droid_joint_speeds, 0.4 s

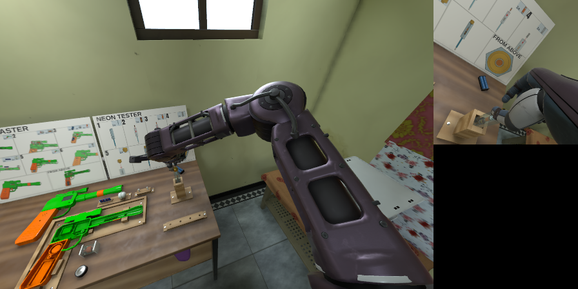R joints 114 5 -116 95 72 -68 101, 530 79 174, 1 -1 -100, 100 -7 1, 4, tips 20 31 102, 12 59 105, 6 36 62, -8 34 55, -18 33 49. Torso joints 606. Base. Camera 139 -13 561, 78 -13 -61, -16 -99 0

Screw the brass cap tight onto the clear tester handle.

[-0.01, -0.01, 0.00, -0.03, 0.01, 0.00, -0.02, 0.79, 0.005, 0.011, -0.001, 0.001, -0.003, 0.000, 0.000, 0.000, 0.000, 0.000, 0.000, 0.000, 0.000, 0.000, 0.000, 0.000, 0.000, 0.000, 0.000]
